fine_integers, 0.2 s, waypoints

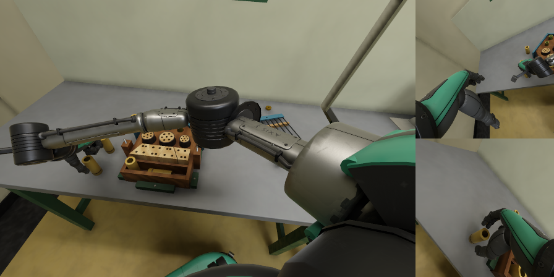R 532 132 69, 0 2 -100, 97 -25 0, 52, tips 15 13 124, 24 80 125, 6 80 126, -10 40 66, -21 39 59. L 410 331 396, 0 0 -100, -99 16 0, 96, tips 15 12 123, 21 -106 124, 4 -106 125, -13 -107 122, -28 -104 102. Base. Head -28 43. Camera 114 -39 505, 58 -34 -74, -46 -88 4
53155,13194,6896,-24728,-19210,-206,5179,1451,1332,12450,2366,7980,12512,624,8041,12575,-970,4003,6570,-2148,3916,5940,40968,33081,39634,-20321,23947,-45,9600,1507,1202,12308,2108,-10567,12423,400,-10620,12530,-1253,-10690,12154,-2813,-10437,10222,0,0,0,-4859,7499

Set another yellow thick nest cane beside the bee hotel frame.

53128,13120,9957,-24728,-19213,-211,5189,1458,1332,12451,2362,8044,12509,620,8048,12570,-972,4015,6540,-2115,3937,5919,40960,33084,39641,-20319,23945,-45,9600,1506,1202,12308,2108,-10567,12423,400,-10620,12530,-1254,-10690,12154,-2813,-10437,10222,0,-10,-1,-4855,7496
